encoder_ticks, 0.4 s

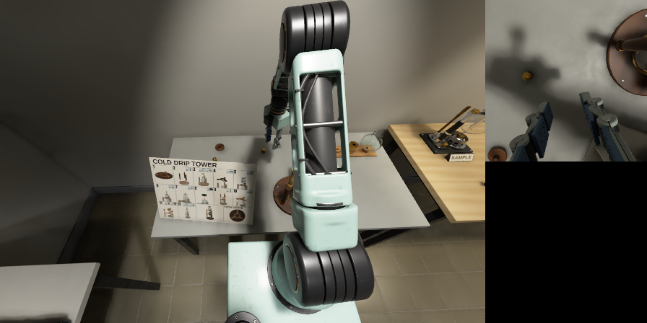R joints -4 48 -8 93 9 41 51, 565 -23 915, -1 0 -100, -87 -50 1, 42. Torso joints 450. Base. Camera -8 133 1575, 58 -2 -82, -4 -100 0
2007,2593,1953,3101,2151,2513,2629,42,450,0,0,2048

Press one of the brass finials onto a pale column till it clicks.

2008,2776,1961,2895,2162,2529,2647,42,449,0,0,2048
